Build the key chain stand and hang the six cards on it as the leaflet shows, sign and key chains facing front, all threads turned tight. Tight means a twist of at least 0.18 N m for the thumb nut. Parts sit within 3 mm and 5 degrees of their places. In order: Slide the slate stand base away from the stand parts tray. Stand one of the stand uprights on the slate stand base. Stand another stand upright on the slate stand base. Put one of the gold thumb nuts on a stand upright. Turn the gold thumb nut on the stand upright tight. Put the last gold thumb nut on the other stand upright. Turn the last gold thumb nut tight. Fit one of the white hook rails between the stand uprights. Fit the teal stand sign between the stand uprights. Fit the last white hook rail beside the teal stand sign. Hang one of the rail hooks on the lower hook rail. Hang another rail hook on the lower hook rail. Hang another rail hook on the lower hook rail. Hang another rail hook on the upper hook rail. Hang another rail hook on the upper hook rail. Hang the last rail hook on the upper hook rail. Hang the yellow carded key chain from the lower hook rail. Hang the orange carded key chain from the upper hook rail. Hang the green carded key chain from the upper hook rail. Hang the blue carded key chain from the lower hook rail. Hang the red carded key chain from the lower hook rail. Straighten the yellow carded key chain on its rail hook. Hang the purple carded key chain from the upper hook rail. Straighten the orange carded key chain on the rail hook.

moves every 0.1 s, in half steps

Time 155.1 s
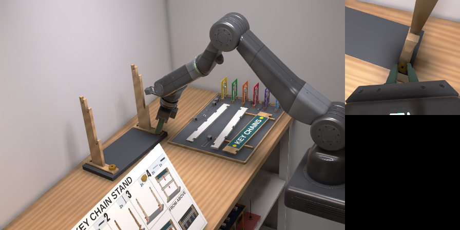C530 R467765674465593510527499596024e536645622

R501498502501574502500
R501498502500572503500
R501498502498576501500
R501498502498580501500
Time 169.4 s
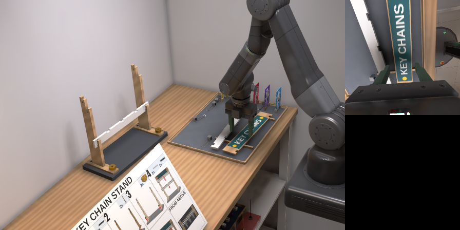C530 R547763657500600500583500444068e565621620

hold
R499500498
R498500497
hold
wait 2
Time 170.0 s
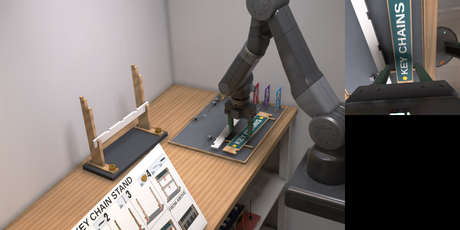C530 R546763657500600500583500445068e565621619

R503516498500502500500
R503532495
R502536496
R502528496
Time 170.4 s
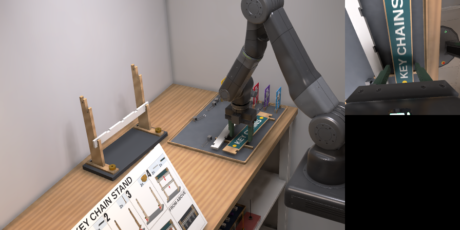C530 R547769656500600500583500444068e561624622

R502516499500500500500
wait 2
R502498499500500500460
R502498499500500500460
R502498499500500500460
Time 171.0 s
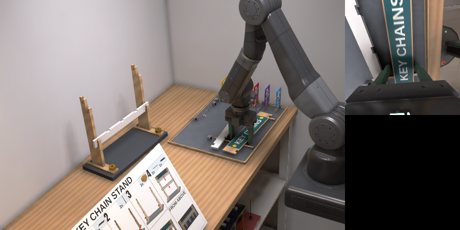C530 R547770656500600500583500444068e560626624

hold
hold
R500498497500500500460
R500498497500500500490
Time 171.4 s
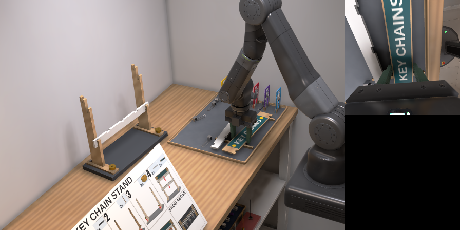C530 R547770656500600500583500444055e560626624

R502498499500500500490
R502498499500500500490
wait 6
R503498498
hold
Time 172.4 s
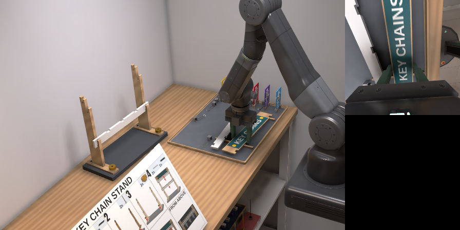C530 R547770656500600500583499444055e560626624

hold
hold
R502490499
R499478498501500502500
R489462499502498506500
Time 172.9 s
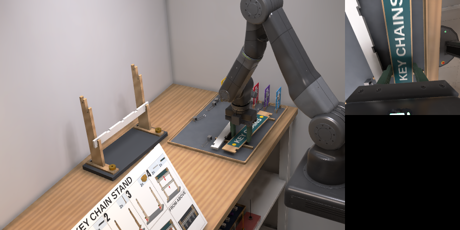C530 R547768656500600500583500444055e561624622

R473450498505496509500
R441444496510494520500
R410444492515490532500
R386440488519488541500
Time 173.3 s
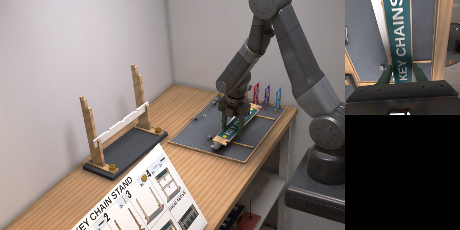C530 R538759656489599505584512447055e566618614

R376432485523488545500
R375424484524488547500
R378420481526488546500
R381420481525490544500
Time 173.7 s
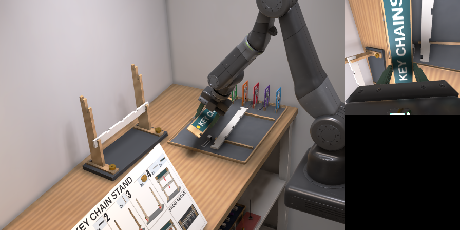C530 R512744653458589518579546459055e570613603

R381420481523492543500
R378422481522494541500
R376422481522496541500
R373422480522498541500
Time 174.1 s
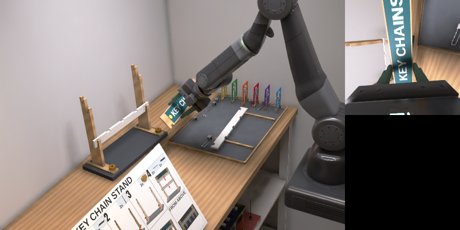C530 R487728650433568529563573473055e568613597

R371418479521498542500
R368416481521502542500
R368414484521504542500
R372414486521510542500
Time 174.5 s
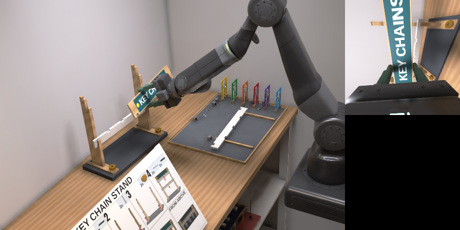C530 R459712646417541538538591485055e559617594

R379418485521514542500
R392426483518518539500
R408436483515520532500
R424452494510516523500
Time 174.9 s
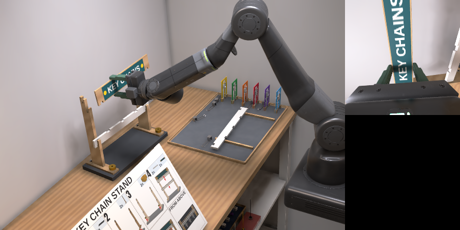C530 R432694643415508552507600497055e547624590

R439470507507512515500
R458486515
R476494514
R492496509
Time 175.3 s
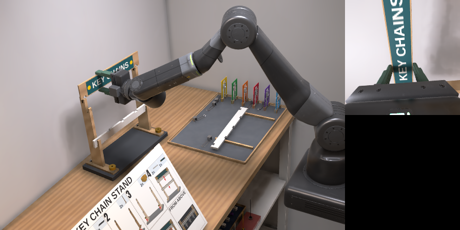C530 R421690645418501557501600500055e540629590

hold
hold
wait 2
R504498502
hold
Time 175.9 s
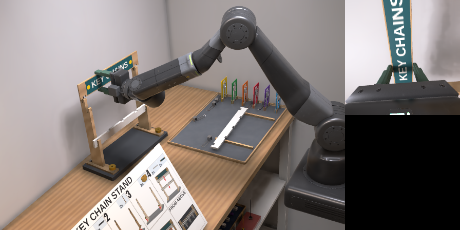C530 R421690645418501557501600500055e540630591

hold
hold
R501500502
R500502503
R498506504
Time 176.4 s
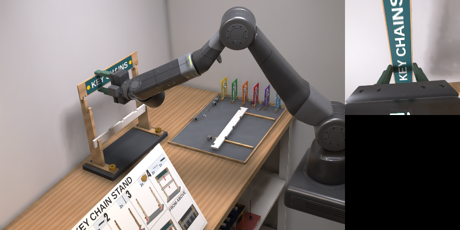C530 R421691645418501557501600500055e539630591

R497508505
R498512504500500500500
R501514504
R503514500
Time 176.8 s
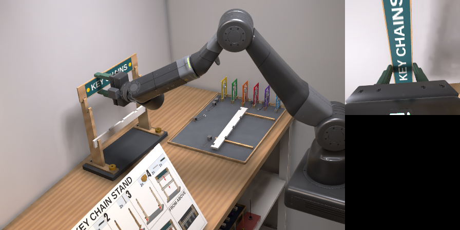C530 R420693646418501557501600500055e538632591

R503514500
R503512500
R503510500
R503512500
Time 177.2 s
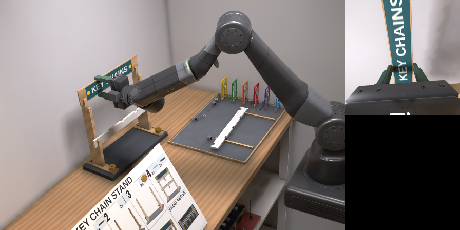C530 R420696646418500557502600502055e536633591

hold
R504504502
hold
hold
R502504503496500501512
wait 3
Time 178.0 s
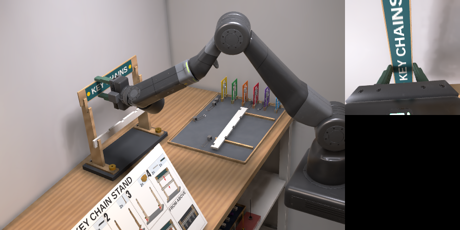C530 R420697646418500557502600502055e536634591

hold
hold
hold
hold
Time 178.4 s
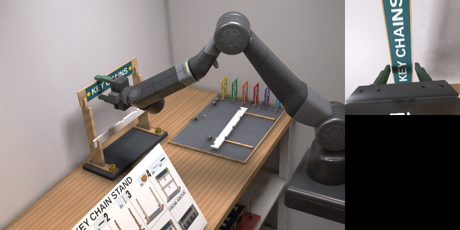C530 R420697646418501557501600500067e536634591

hold
R518498491
R536502484499498498475
R557514488495492491500
R572532504491488479500
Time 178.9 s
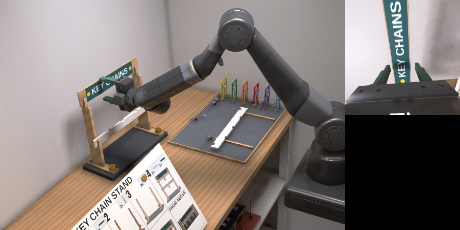C530 R426699644416504555504600499067e539630590

R590550521488484469500
R602566527482480461500
R616578528480482455500
R628580527479488453500
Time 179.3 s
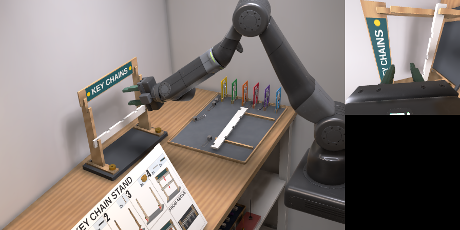C530 R447712648415533542531594490042e551622595

R632580526479492453500
R631578527479496453500
R626578528478498456500
R623576528477500457500
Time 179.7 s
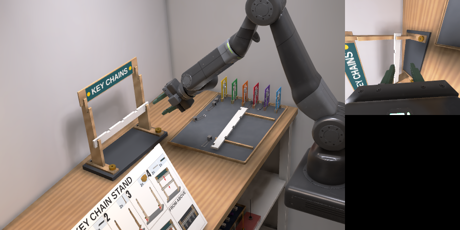C530 R474729654430564530561577478042e561617601

R622576529474500457500
R619576529474500457500
R618578527474502454500
R618578524475504449500
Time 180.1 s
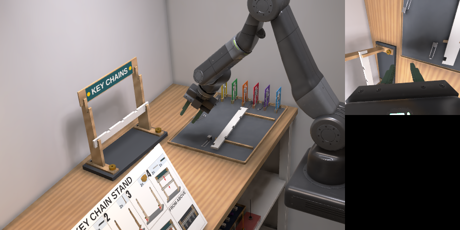C530 R500745659454587516581548466042e563618609

R622572526475508446500
R626564528478510446500
R614556525483510452500
R589546519490508462500
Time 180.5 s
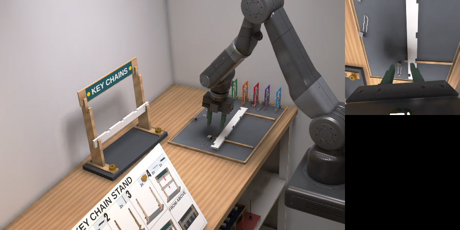C530 R526759664490599502589510456042e560624620

R549528510496504478500
hold
hold
R499498498
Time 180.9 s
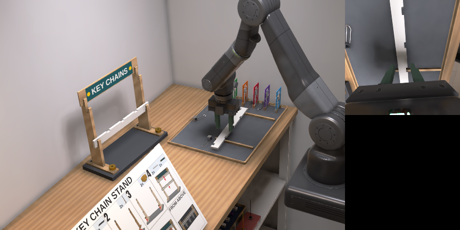C530 R532763666500600500589500454042e558626623

hold
R500500497500500500500
hold
R499500496
hold
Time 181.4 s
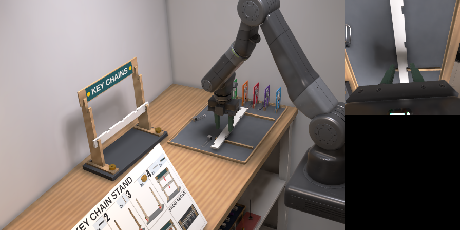C530 R531763665500600500589500454042e558626623

hold
hold
R502516499
R500532497
R500536497
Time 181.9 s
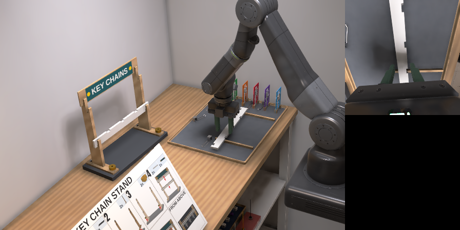C530 R531766665500600500589500454042e556628624

R502528499
R502516499
hold
hold
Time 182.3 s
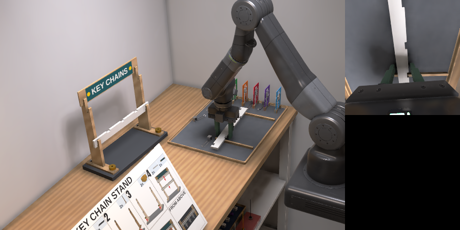C530 R531770665500600500589500454042e554631626

R502498499500500500460
R502498499500500500460
R502500499500500500460
hold
R502500499500500500490
